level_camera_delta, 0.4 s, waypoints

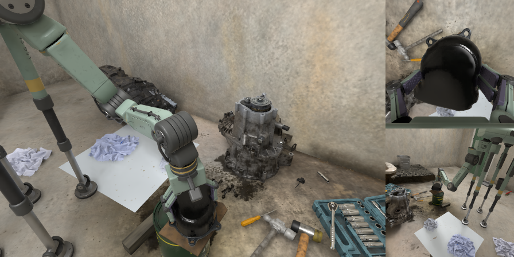R -21 477 372, 10 99 3, -94 10 -31, 112. Camera 747, -2 53 85, 100 5 0

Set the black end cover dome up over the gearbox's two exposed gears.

R601410562501499500490
